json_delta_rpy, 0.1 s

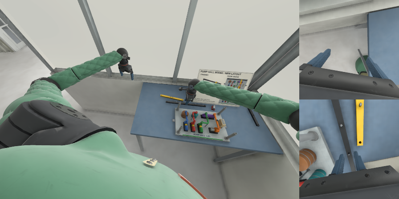R 763 30 38, 0 0 -100, 93 37 0, 30. L 658 589 170, 0 0 -100, 0 -100 0, 110. Base. Camera 129 44 753, 54 31 -78, 50 -86 0

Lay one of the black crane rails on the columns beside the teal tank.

{"right": {"position": {"x": -0.2, "y": -0.1, "z": -5.1}}}
